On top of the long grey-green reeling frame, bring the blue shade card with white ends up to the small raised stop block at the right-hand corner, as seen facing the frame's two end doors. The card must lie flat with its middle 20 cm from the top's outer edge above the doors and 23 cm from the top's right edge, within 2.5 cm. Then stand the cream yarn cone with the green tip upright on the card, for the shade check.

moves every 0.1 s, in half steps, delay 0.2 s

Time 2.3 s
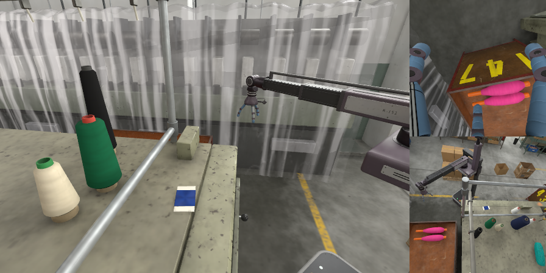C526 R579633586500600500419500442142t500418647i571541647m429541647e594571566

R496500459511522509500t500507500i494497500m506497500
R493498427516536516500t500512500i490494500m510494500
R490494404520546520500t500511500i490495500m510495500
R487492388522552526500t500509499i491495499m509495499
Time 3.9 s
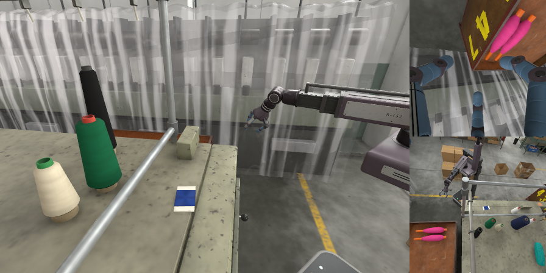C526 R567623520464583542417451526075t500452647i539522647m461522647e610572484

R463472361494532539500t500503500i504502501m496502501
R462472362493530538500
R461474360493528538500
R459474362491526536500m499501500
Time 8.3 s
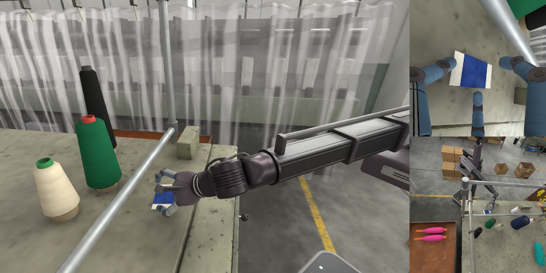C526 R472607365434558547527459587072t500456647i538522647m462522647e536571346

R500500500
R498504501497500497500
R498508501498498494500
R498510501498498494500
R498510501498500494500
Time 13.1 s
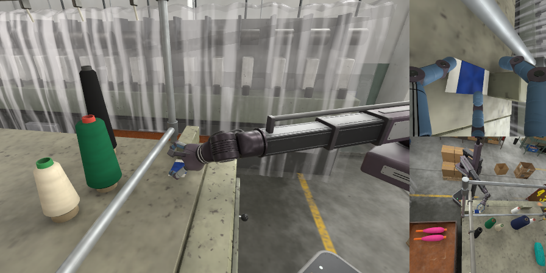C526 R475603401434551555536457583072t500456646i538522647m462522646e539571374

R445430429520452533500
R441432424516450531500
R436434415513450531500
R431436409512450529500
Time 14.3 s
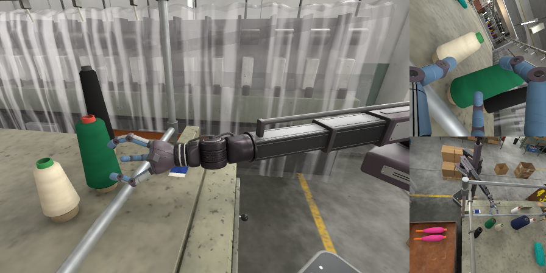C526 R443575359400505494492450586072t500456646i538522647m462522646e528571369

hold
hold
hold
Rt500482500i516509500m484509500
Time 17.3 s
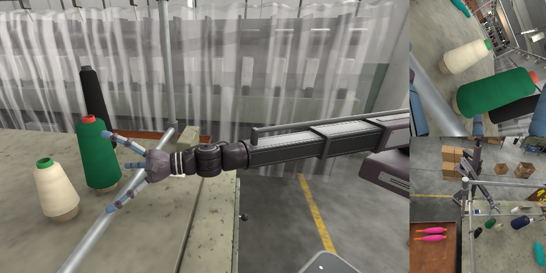C526 R442580357401504490490449586142t500402638i586549637m414550637e527578370

Rt500602484i446473510m553469511
Rt500576474
hold
Ri493496499m511493498
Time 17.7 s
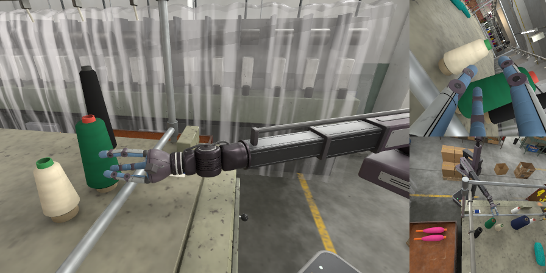C526 R442580357401504490490449586038t500518642i525519657m472515658e527578370

Rt500506495i493496499m509495498
Rt500491507
Rt500491507
Rt500491506
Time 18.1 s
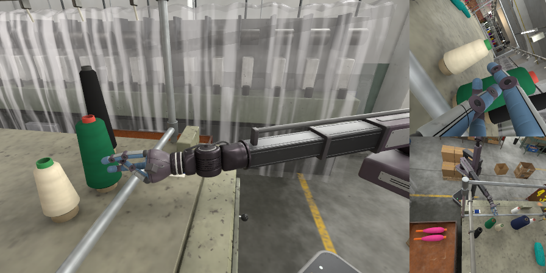C526 R442580357401504490490449586034t500533631i517515656m483509656e527578370

Rt500495502
Rt500494502
Rt500493502
Rt500492503
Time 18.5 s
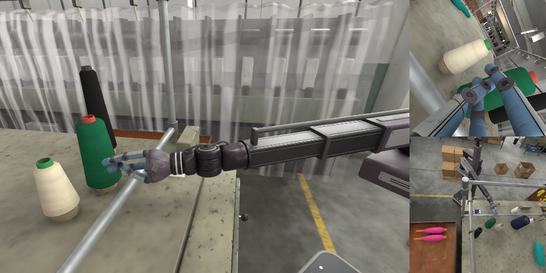C526 R442580357401504490490449586023t500521639i515513656m485508655e527578370

Rt500491504
Rt500490504
Rt500489504
Rt500489504
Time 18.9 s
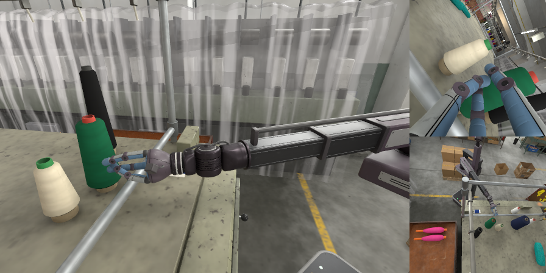C526 R442580357401504490490449586016t500511643i515513656m485508655e527578370

Rt500489504
Rt500489503
Rt500489503
Rt500494502
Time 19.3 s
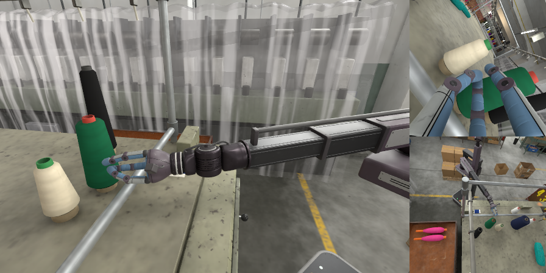C526 R442580357401504490490449586011t500497648i515513656m485508655e527578370

R487500503494502500500t500494501
R468500506487502498500t500493501
R448502510480504498500t500494500
R434502511477506498500t500491501
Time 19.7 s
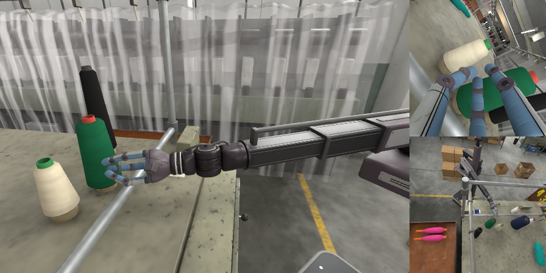C526 R440580357401504491490452587017t500488650i515513656m485508655e525578370

R427502512476506497500t500488503
R425500514477506498500t500487503
R424500515477504498500t500486503
R426500515480504498500t500489501
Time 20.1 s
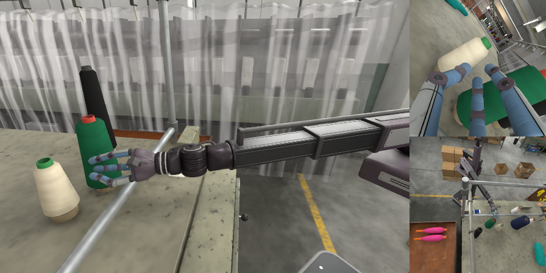C526 R429581359400505493492463593025t500475652i515513656m485508655e514578370

R435500513483502499500t500490501
R448500510489502499500t500492499
R467500507t500494499
Rt500494499
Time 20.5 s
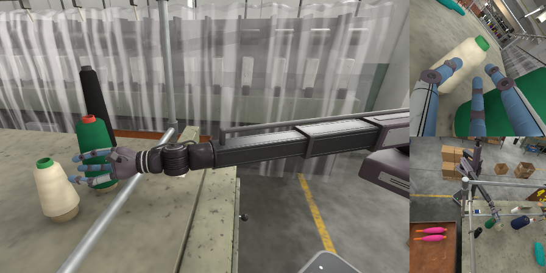C526 R418581361400505494493472596033t500463654i515513656m485508655e505578370

Rt500494499
R500498500t500494499
Rt500494499
Rt500494499
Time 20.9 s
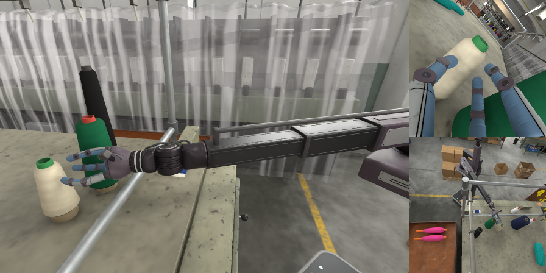C526 R415581362400505495494474596038t500456652i515513656m485508655e501578371

Rt500494498
Rt500482499
R500500500t500482499
Rt500483498
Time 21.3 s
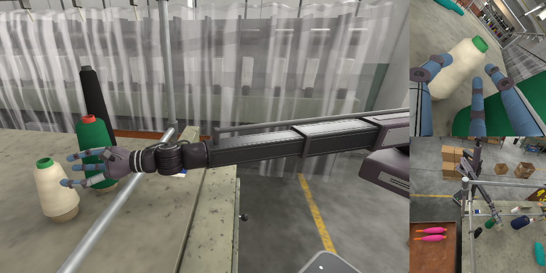C526 R415581362400505495494474596045t500445651i515513656m485508655e501578371

Rt500488497
hold
Rt500496499
hold
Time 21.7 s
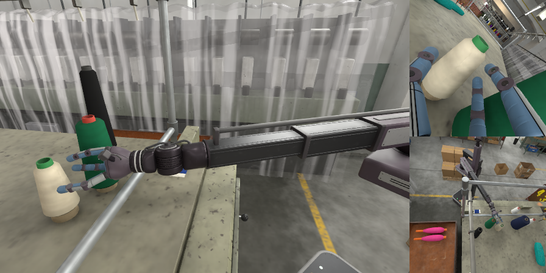C526 R415581362400505495494474596059t500425648i515513656m485508655e501578371

Rt500499501
Rt500499500
Rt500497500
Rt500496499
hold
Rt500496499
Rt500496499
Rt500496499
R490500503t500496499
R474502506499500498500t500496498
R459504511
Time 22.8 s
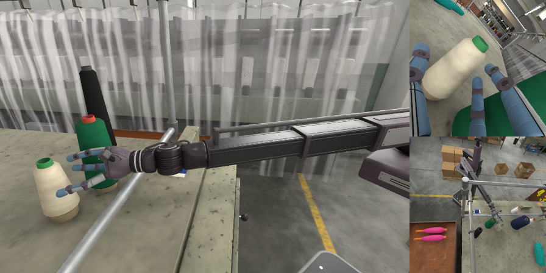C526 R415581362400505495494474596065t500416647i515513656m485508655e501578371

R452506512500500497500t500498499
R452506509500500497500
R456504503
R463502500
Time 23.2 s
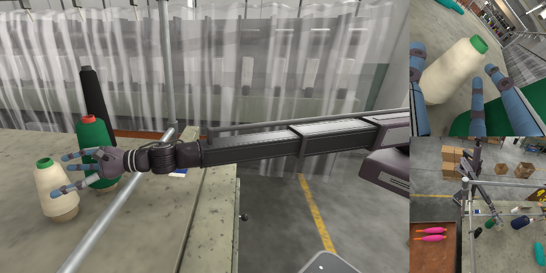C526 R409582363400506495493474596067t500413645i515513656m485508655e494578372

R472500498
hold
hold
hold
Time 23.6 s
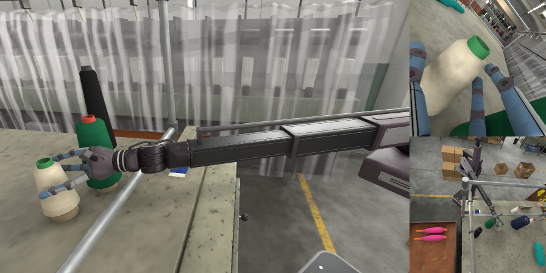C526 R403582363400507495493474596067t500412645i515513656m485508655e489578372

hold
Rt500500499
Rt500511504
Rt500516506
Rt500516505
Rt500516504
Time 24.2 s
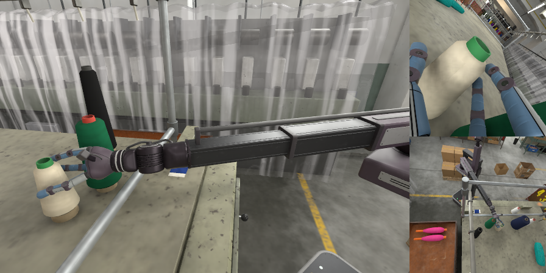C526 R403582363400507495493474596064t500418647i515513656m485508655e488578372

Rt500516503
Rt500516502
R498500501t500517502
Rt500517501
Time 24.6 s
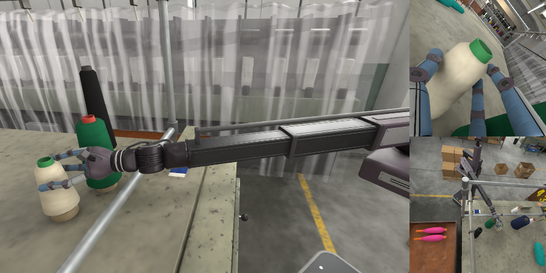C526 R403582363400507495493474596052t500436652i514514656m485509656e488578372

Rt500517501i499497500
Rt500518500m500495500
Rt500518500
Rt500518500
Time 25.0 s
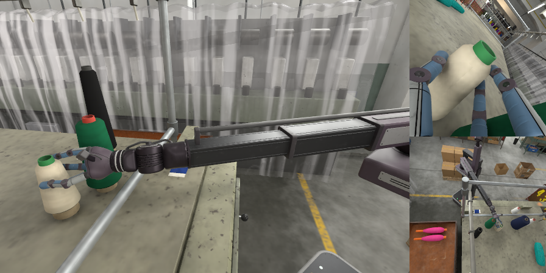C526 R402582363400507495493474596052t500443653i515519656m484514656e488578372

hold
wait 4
R503494500
R503482500e500484500
R501464502e500466500
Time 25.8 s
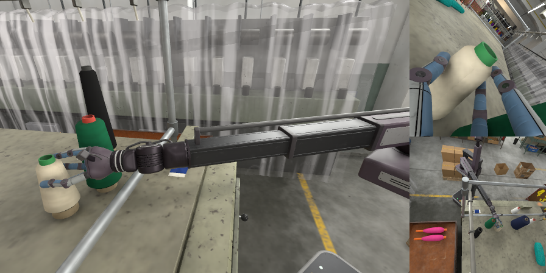C526 R402582363400507495493474596053t500445653i514521656m483516657e488578372

R500444500e500452500
R500430500e500444500
R500424500e500440500
R501428502499500498500e500440500
